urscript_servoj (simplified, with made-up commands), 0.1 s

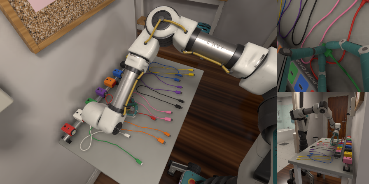R joints 109 8 -127 100 100 -100 2, 528 -164 17, -9 -72 -69, 8 68 -73, 6, tips 0 1 198, 12 6 199, -13 5 199. Torso joints 276. Base. Camera 277 201 681, 32 -53 -79, -88 -47 -4
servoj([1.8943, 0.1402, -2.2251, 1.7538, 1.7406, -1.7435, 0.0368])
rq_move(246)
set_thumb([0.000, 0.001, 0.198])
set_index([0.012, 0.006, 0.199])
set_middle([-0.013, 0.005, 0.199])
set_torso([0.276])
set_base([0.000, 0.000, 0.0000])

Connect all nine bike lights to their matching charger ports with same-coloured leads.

servoj([1.9145, 0.1355, -2.1944, 1.7470, 1.7983, -1.7769, 0.0681])
rq_move(255)
set_thumb([0.000, 0.010, 0.195])
set_index([-0.004, -0.002, 0.193])
set_middle([0.003, -0.002, 0.193])
